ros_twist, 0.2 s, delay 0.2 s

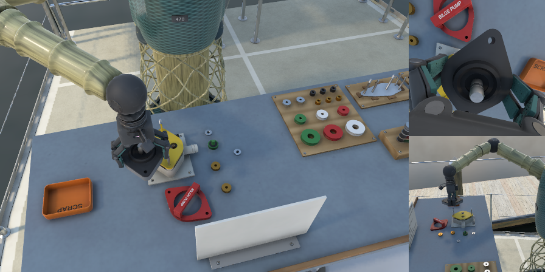R 770 -132 137, -1 0 -100, 14 -99 0, 106. Base. Camera 1305 -17 879, -62 6 -78, 10 100 0

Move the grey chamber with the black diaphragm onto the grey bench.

twist: {linear: {x: 0.129, y: -0.090, z: -0.186}, angular: {x: -0.02, y: 0.02, z: 0.00}}
gripper: {position: 0.096}
cmd_vel: {linear: {x: 0.000, y: 0.000}, angular: {z: 0.00}}
